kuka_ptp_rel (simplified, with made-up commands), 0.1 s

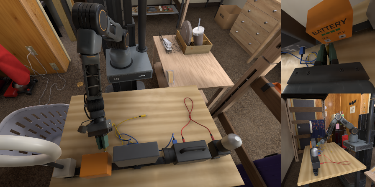R joints 21 41 114 -37 -40 -146, 601 -130 71, 87 8 -49, -6 -96 -26, 11. Torso joints 419. Base. Camera 785 2 667, -59 11 -80, 18 98 0

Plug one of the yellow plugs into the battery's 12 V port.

PTP_REL {A1 -0.07, A2 0.24, A3 -0.56, A4 -0.14, A5 0.28, A6 0.27}
GRIP(0.0)
